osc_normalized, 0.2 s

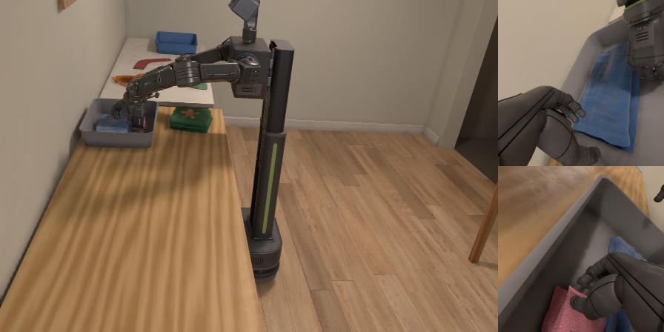R 542 -47 24, -3 -20 -98, 13 97 -20, 2, tips 13 34 103, 17 49 105, 3 48 104, -10 45 102, -24 46 92. L 602 135 132, 3 -3 -100, -77 64 -4, 44, tips 13 -11 104, 18 -68 105, 3 -68 105, -11 -68 102, -24 -70 92. Base. Camera 336 2164 964, -14 -88 -46, -99 11 10

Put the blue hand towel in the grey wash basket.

[0.000, 0.004, 0.010, 0.000, 0.000, 0.000, 0.84, 0.000, 0.000, 0.000, 0.000, 0.000, 0.000, 0.000, 0.000, 0.000, 0.000, 0.000, 0.000, 0.000, 0.000, 0.000, 0.000, 0.000, 0.000, 0.000, 0.000, 0.000, -0.11, 0.000, 0.000, 0.000, 0.000, 0.000, 0.000, 0.000, 0.000, 0.000, 0.000, 0.000, 0.000, 0.000, 0.000, 0.000, 0.000, 0.000, 0.000]
